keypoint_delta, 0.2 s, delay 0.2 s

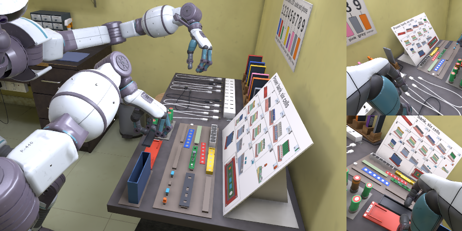R -52 499 722, -2 100 -3, 97 2 -24, 11, tips 24 36 133, 26 78 135, 9 56 78. L 116 407 1156, -21 95 -23, -73 0 68, 30, tips 21 -33 153, 30 -83 155, 6 -83 155. Base. Camera 578, 2 50 87, 100 -4 0

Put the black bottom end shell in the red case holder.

R499558501508500499487500504t500507497i501493497m500500500 L501500499496500504503501498t500500500i500500500m500500500 B500500500
